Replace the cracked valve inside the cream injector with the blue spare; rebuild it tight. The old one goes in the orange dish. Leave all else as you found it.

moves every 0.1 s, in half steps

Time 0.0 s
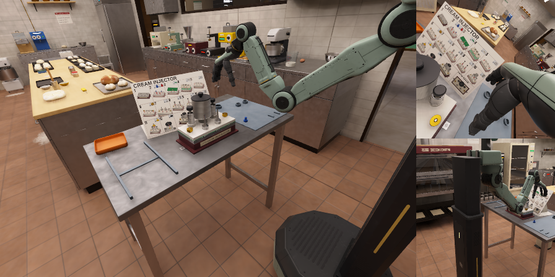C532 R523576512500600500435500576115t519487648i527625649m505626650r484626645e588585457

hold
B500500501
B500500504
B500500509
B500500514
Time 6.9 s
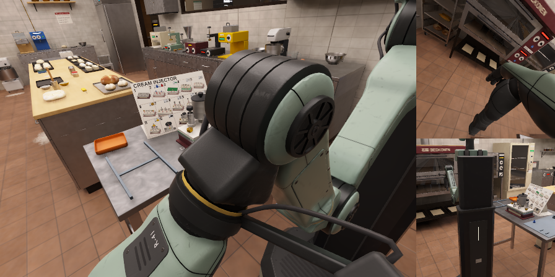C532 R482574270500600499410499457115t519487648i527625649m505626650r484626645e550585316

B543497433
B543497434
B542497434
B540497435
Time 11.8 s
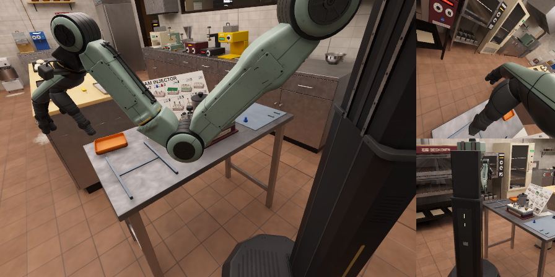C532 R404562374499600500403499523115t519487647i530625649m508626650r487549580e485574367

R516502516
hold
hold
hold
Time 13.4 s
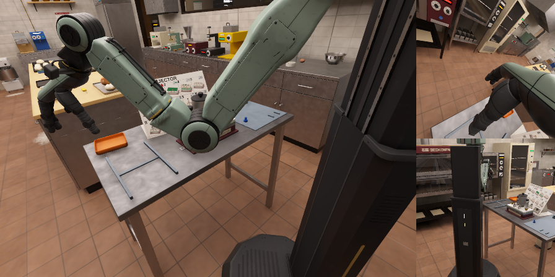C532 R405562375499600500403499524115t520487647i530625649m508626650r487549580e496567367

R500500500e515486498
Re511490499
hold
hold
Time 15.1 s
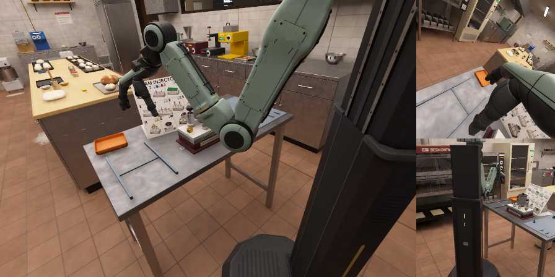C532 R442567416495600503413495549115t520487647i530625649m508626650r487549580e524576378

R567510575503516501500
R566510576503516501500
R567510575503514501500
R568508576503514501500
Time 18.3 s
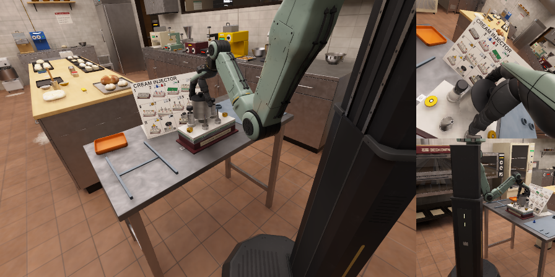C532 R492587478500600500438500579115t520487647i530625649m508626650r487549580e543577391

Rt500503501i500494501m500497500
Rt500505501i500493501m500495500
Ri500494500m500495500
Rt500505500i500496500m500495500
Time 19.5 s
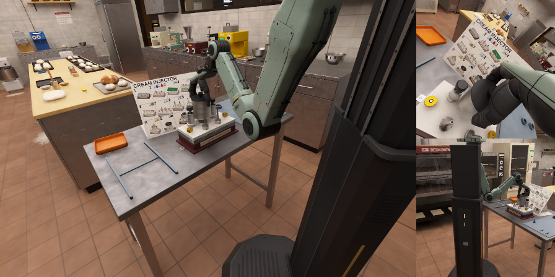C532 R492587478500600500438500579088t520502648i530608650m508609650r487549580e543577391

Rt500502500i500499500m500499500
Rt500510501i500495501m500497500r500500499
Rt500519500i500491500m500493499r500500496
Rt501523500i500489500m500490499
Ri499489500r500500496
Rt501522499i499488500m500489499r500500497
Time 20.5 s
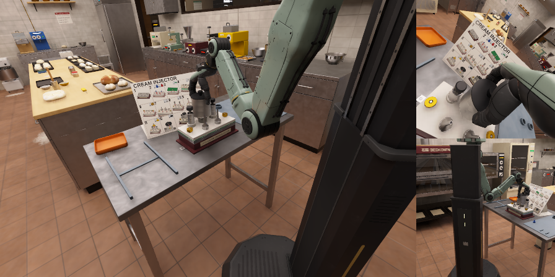C532 R492584478500600500438500579084t520505649i531607650m508608650r487550571e542577392

R493462508
R481464522r500501497
R466474542
R456488560
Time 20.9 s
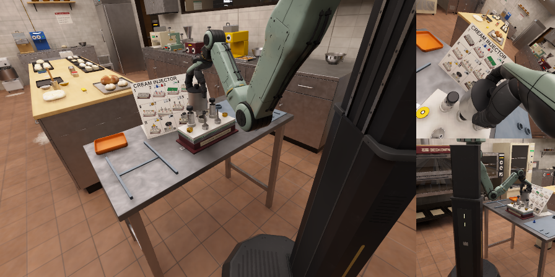C532 R487578485500600500438500579084t520504649i531607650m508608650r487551568e538573400

R468494573r500501499
R499496583
R536496583
R569496574
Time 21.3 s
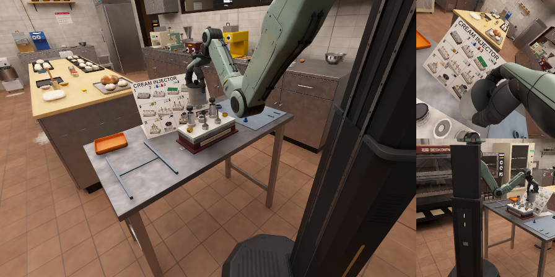C532 R489578503500600499438501578084t520504649i531607650m508608650r487552568e536567413

R586496562
R590496557
R588496558
R588498558
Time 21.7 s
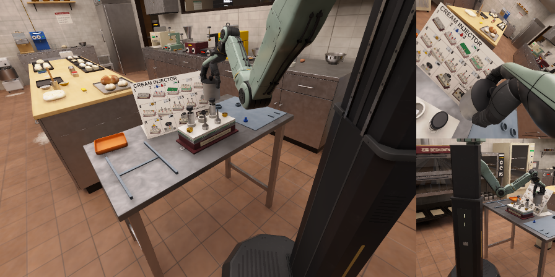C532 R509578516499600499438500578084t520504649i531607650m508608650r487552568e544563420

R588498558
R588496558
R587502557
R583514554
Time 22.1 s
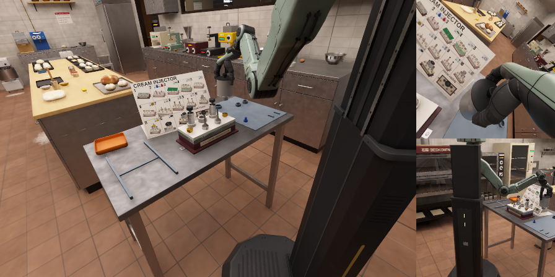C532 R528580529499600499438500578084t520504649i531607650m508608650r487552568e552558429

R568532544t502522499
R544554528
R521566513
R506564503
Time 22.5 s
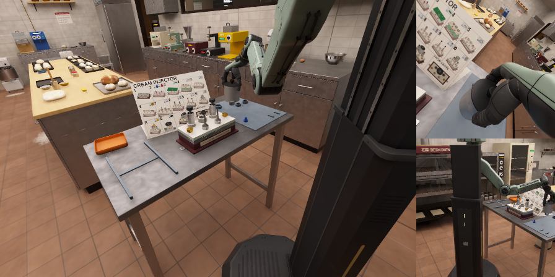C532 R537592535499600499438500578084t520504649i531607650m508608650r487552567e557555431

R499554498
R498544497
R498536497
R499528498
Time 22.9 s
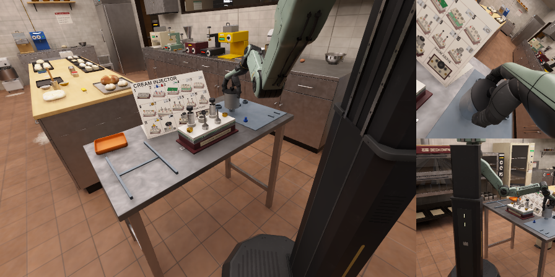C532 R537602534499600499438500578084t520504649i531607650m508608650r487552567e557557429

R500518500
R500512500
R499508498
R501506497
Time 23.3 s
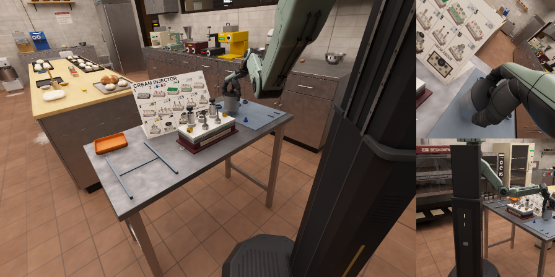C532 R537605534500600500438500579084t520504649i531607650m508608650r487552567e557558429

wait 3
R500502500t501517500i499491500m500492499
Rt500506500i500497500m500497500
Rt500499500i500501500m500501500
hold
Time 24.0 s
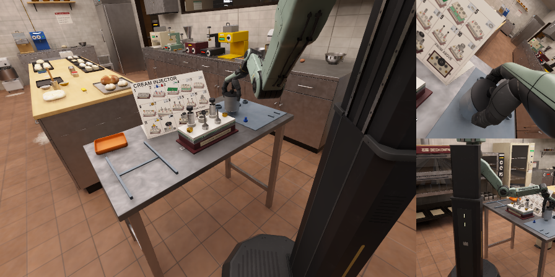C532 R537606534499600500438500579087t521502648i531608650m508609650r487552567e557558428

Ri500501500m500501500
Rt499500500i500501500m500501500
Rt500498500i500503500m500503500
Rt499494500i500506500m500506500r500499503
Rt499491500i500509500m500509500r500499506
Rt499490500i500510500m500510500r500499506
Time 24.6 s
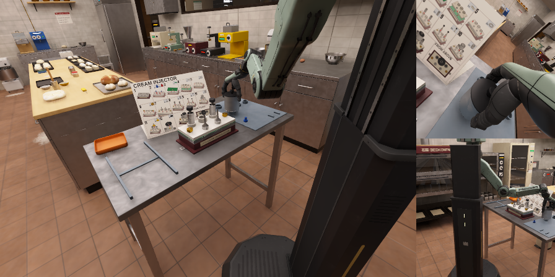C532 R537606534500600500438500579101t520496648i531616650m508616650r487551570e557558428

Rt500491499i499509499m500510500r500499507
Ri499506499r500499506
Rr500498505
hold
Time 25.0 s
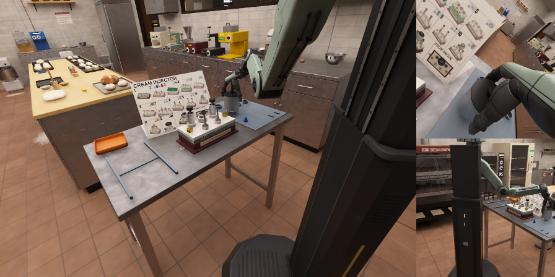C532 R537606534500600500438500579115t520487648i530625649m508625650r487549579e557558428

hold
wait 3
R499496498
R499484498
R500468500
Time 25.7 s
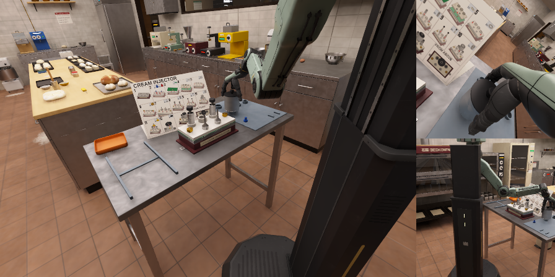C532 R537604534500600500438500579115t520487647i530626649m508625650r487548580e557558428

R500452500
R499442494498502501500
R494444469497504502500
R486454443496504505500
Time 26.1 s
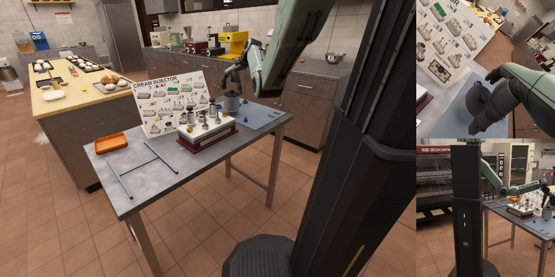C532 R536593532499600499439500580115t520487647i530626649m508625650r487548580e557558428

R482474419495506507500
R477488403495510507500
R476498396492510507500
R474500397491510508500
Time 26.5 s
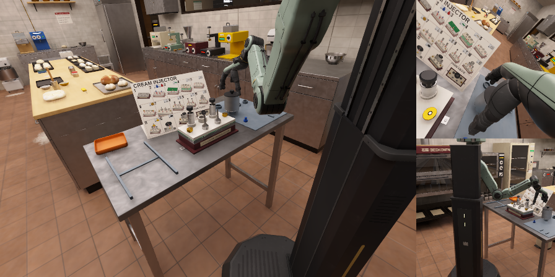C532 R532589512494600497445499583115t520487647i530626649m508625650r487548580e555569413

R474500397492510509500
R477504398492508509500
R479516406492506507500
R482528423492506507500
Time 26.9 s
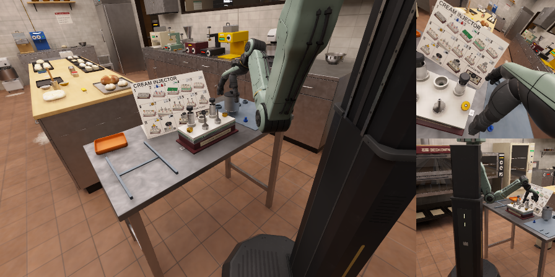C532 R526590490487599494451499587115t520487647i530626649m508625650r487548580e554577395

R488538450494504506500
R493542476497502502500
R498528492
hold
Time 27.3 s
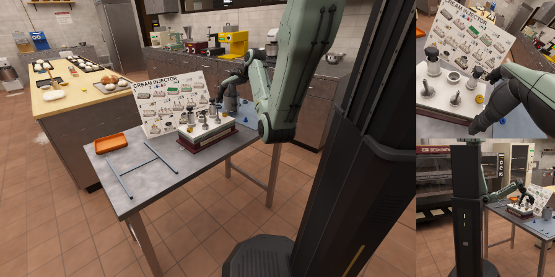C532 R524597483485599492453500588115t520487647i530626649m508625650r487548580e554579386

hold
hold
R499500498
Rm500497500
Ri496500500m498477497
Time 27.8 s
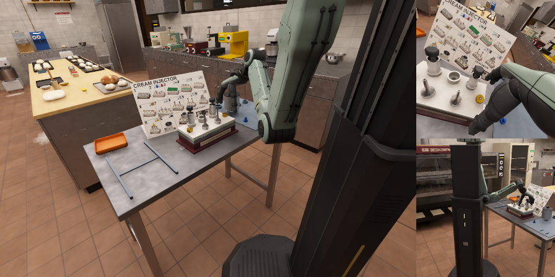C532 R524597483485598491453500588115t520487647i530626649m508623650r487548580e554579386

Ri493500500m498445480
Ri491499500m500435452
Ri493499500m501456447
Rm502483463
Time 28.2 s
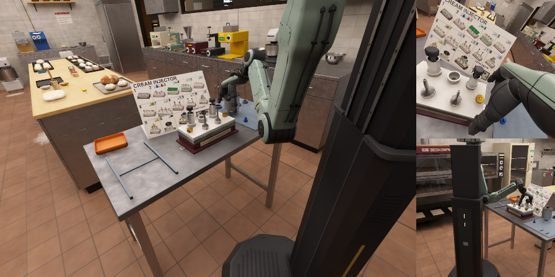C532 R524597483485598491453500588083t520487647i520624649m507554598r487548580e554579386

hold
Rm500499495
hold
Rm500500499
Rt500505501i500499500
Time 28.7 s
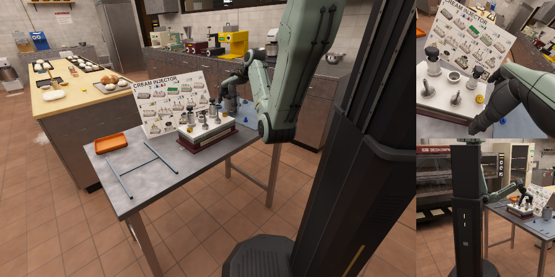C532 R524597483485598491453500588082t520487647i520623649m508552589r487548580e554579386

R500508500t500509501i500496501
R502522499t500511501i500493501
R502536499501500502500t500511500i500493499
R500546500t499511500i499494499
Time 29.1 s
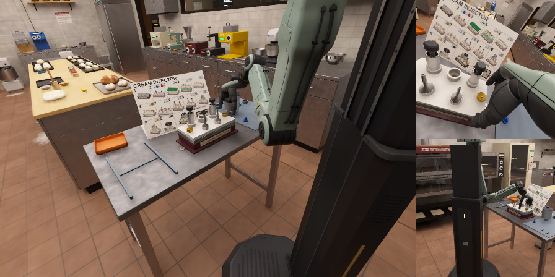C532 R524603483484598492453500588062t520501649i520611651m508552589r487548580e554580384

R500544500t500505500i500496498
R500536500t500505500i500496499
R502522499t500504500
Ri500495500
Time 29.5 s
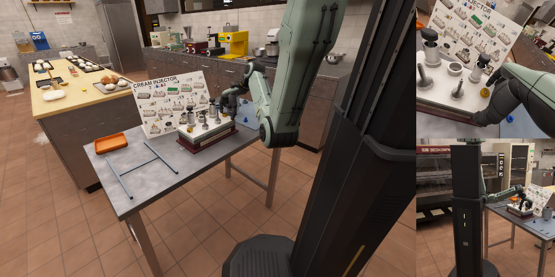C532 R524610483484598492453500588053t520508649i520606650m508552589r487548580e554580381

R499500498t500505500i500495500
Rt499500500i500499500
R499500498t499500500i500499500
R497500470t500499500
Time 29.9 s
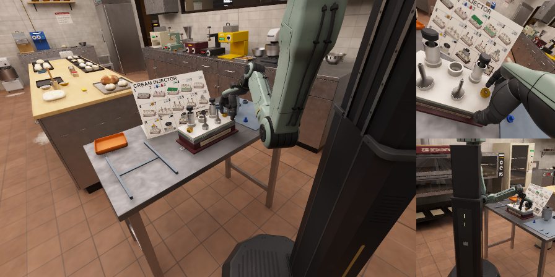C532 R524610482484598492453500588050t519509649i520603650m508552589r487548580e554580381

R494500428
R498500423i500499500
R509500447i500493501
R527498491
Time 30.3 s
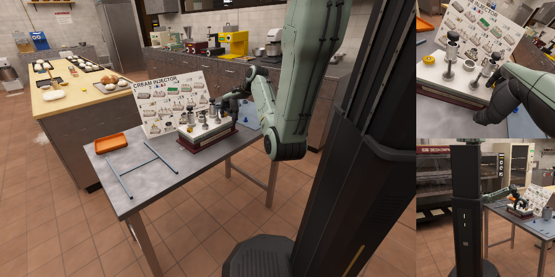C532 R525609469484598493453499588050t520509649i520603650m508552589r487548580e554582368

R545502532
R540502555
R525500561i499504499
R507498549i498512499
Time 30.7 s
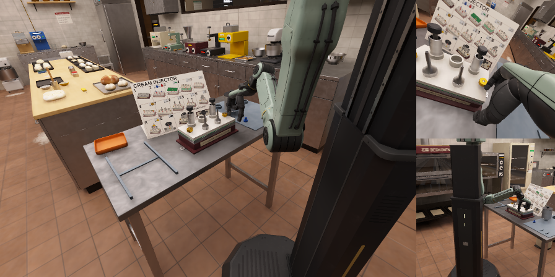C532 R533610479484598492453500588046t520509649i520596650m508552589r487548580e555581377

R488498532i499515499
R471500502i500506500
R455498473i500500501
R459498452i500497501
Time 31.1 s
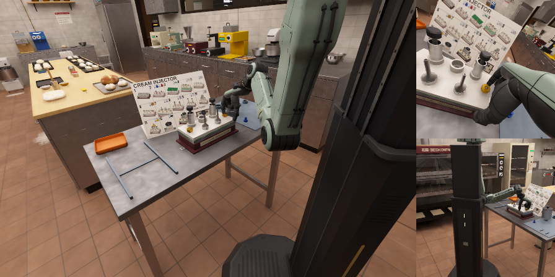C532 R526609479484598492453500588054t519509649i518612649m508552589r487548580e555581378

R474500441i502492501
R493502447i502487501
R509502463i501487500
R528500496i500498500
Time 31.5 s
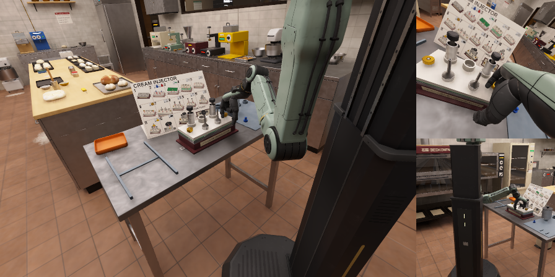C532 R525609469484598492453499588048t519509649i520600650m508552589r487548580e554582368

R545500532i499502500
R541500553
R526500559i499505500
R507500549i498512500
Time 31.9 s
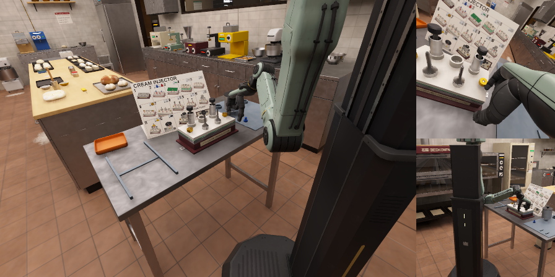C532 R533609479484598492453500588047t520509649i520597650m508552589r487548580e555581377

R489498534i499514500
R471500502
R455498473i500499500
R459498452
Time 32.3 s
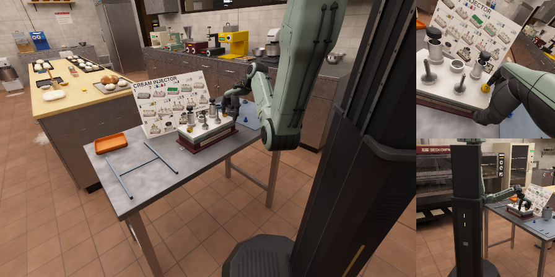C532 R526609479484598492453500588054t519509649i517612649m508552589r487548580e555581378

R474500441i502493500
R493500447i502487501
R510500460i501487501
R528500496i500497500
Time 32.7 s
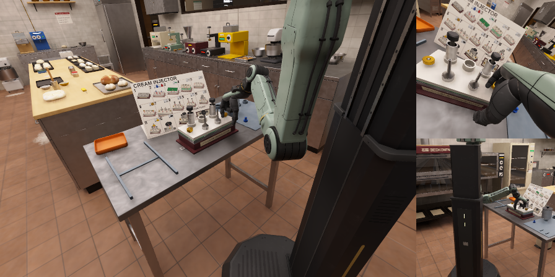C532 R525609469484598492453499588049t519509649i520600650m508552589r487548580e554582368

R545502532i500501500
R541502553i500503500
R526500559i499505500
R507500549i498512500
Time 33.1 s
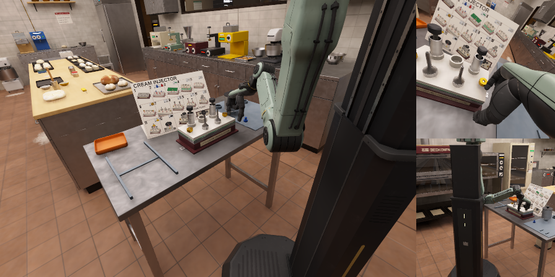C532 R533609479484598492453500588047t520509649i520597650m508552589r487548580e555581377

R489498534i498514500
R469500502i500505500
R454498471i500499500
R459498452
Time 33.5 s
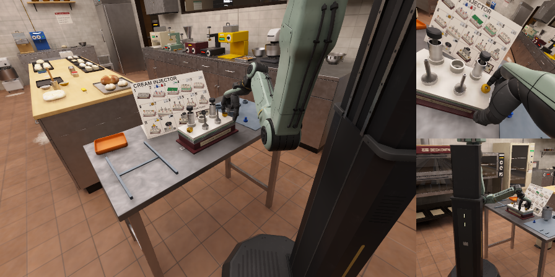C532 R526609479484598492453500588054t519509649i517612649m508552589r487548580e555581378

R475500443i502493501
R493500447i502487501
R510500460i501487501
R529500495i500497500
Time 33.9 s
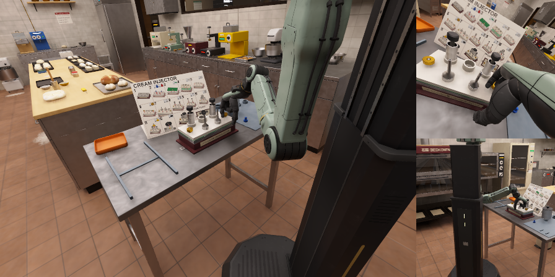C532 R525609469484598492453499588048t519509649i520600650m508552589r487548580e554582368

R545502532i500502500
R541500553
R526500559i499505500
R505500550i498512500
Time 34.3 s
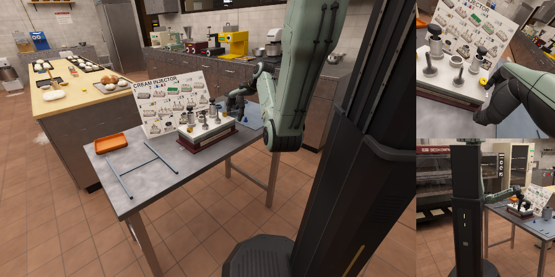C532 R533609479484598492453500588047t520509649i520597650m508552589r487548580e555581377

R488498532i498514500
R470500501i500505499
R455498473i500499500
R463498471
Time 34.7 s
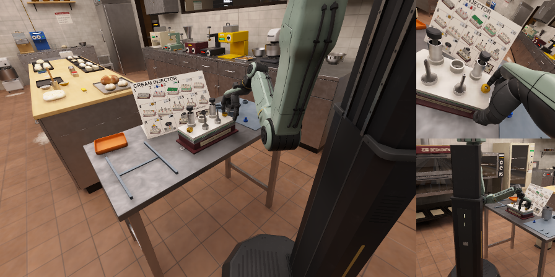C532 R526609479484598492453500588054t520509649i518611649m508552589r487548580e555581378

R483500482i502493501
Ri502489501
Ri502488501
Ri501487501
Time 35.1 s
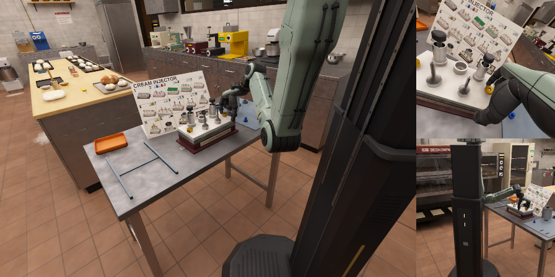C532 R524609478484598492453500588053t519509649i520609650m508552589r487548580e554581377

Ri501487500
Ri500486500
R500500479i500486500
R496500456i500486500
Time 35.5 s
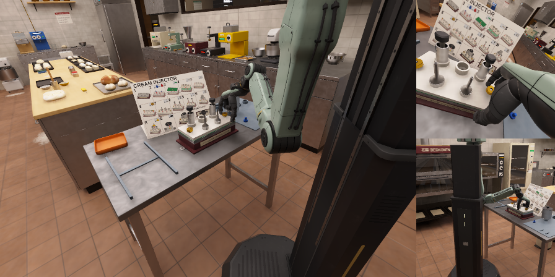C532 R523609476484598492452500588051t519509649i521605650m508552589r487548580e554581376

R501500449i500485500
R511500462i499491500
R528500496i499505500
R544502533i499510500
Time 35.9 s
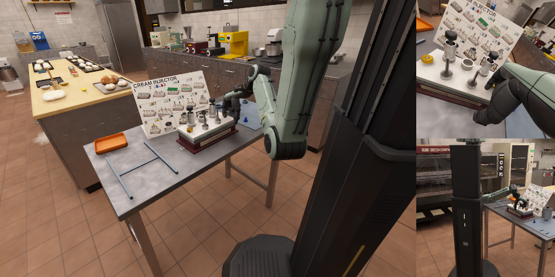C532 R527609471484598492453499588046t520509649i520596650m508552589r487548580e555582369

R541502553
R525500557
R507498549i498512500
R488498532i499513500
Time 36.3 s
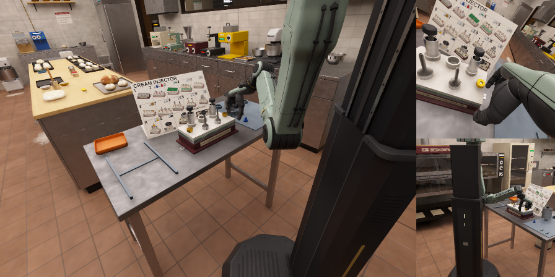C532 R532609481484598492453500588049t520509649i519601650m508552589r487548580e556581380

R470502501i500504500
R455500473i501500500
R459498452i501498500
R474498441i502493501
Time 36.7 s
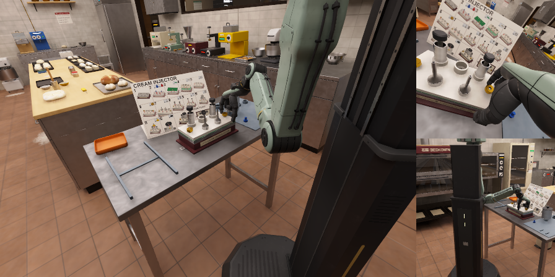C532 R524609476484598492453500588055t519509649i519613649m508552589r487548580e554581376

R493500447i501487501
R509500463i500488501
R528500496i500498500
R544500530i500502500
